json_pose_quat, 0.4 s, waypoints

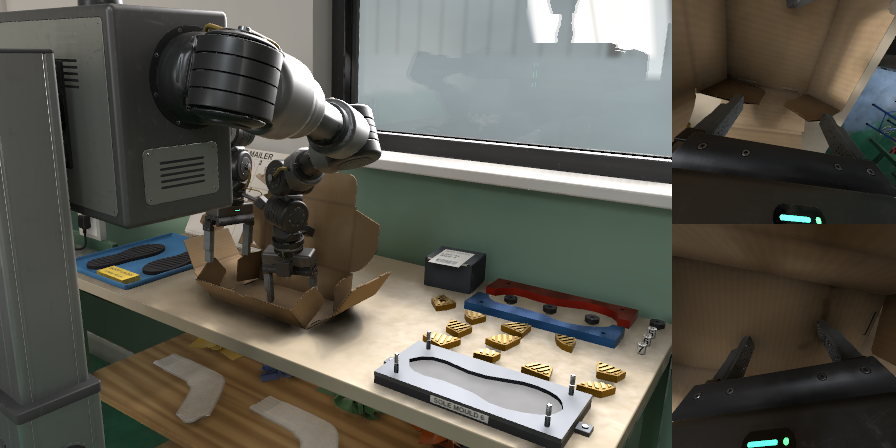R 491 66 816, 13 6 -99, 44 -90 0, 89. L 455 238 894, -10 -1 -100, -99 -6 10, 107. Base. Camera -444 -859 1346, 73 63 -26, 65 -76 1
{"right": {"position": [0.491, 0.066, 0.816], "rotation": [0.016, -0.971, -0.226, -0.072], "gripper": 0.089}, "left": {"position": [0.455, 0.238, 0.894], "rotation": [0.035, 0.726, -0.686, -0.033], "gripper": 0.107}, "base": [0.000, 0.000, 0.000]}

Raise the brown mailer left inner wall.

{"right": {"position": [0.491, 0.066, 0.808], "rotation": [0.015, -0.972, -0.225, -0.068]}, "left": {"position": [0.469, 0.237, 0.880], "rotation": [0.042, 0.726, -0.685, -0.040], "gripper": 0.064}}
